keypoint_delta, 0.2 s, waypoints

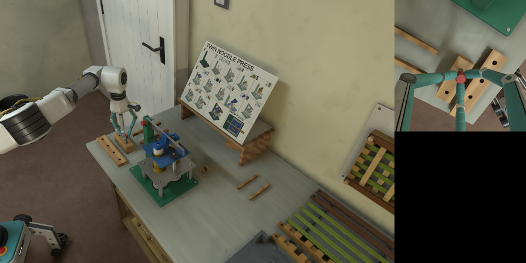R -282 841 963, 1 100 1, -77 2 -64, 13, tips 0 -12 199, 12 8 199, -11 7 199. Base. Camera 929, 3 64 77, 100 -4 0

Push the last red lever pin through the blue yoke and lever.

R491461476525492520525501520t500519493i475485488m525485488 B500500500
